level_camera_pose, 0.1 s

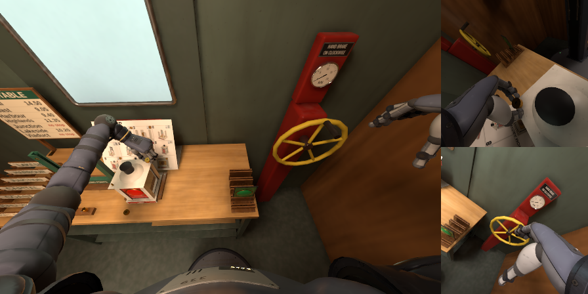R 387 239 220, 0 100 0, -5 0 100, 96, tips 15 -12 123, 21 106 124, 4 106 125, -13 107 122, -28 104 102. L -348 576 409, -1 100 0, -99 -1 15, 23, tips 17 -27 124, 23 -65 125, 6 -66 125, -10 -40 61, -21 -39 56. Base. Camera 770, 0 76 65, 100 0 0
R597560305500600500495500600096t500500500i500500500m500500500r500500500l500500500 L413644352499600500401499515023t500500500i500500500m500500500r500500500l500500500 B500500500

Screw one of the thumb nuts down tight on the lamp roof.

R596559304500600500495500600096 L413644352499600500406499467022t500498500m500499500r500500499
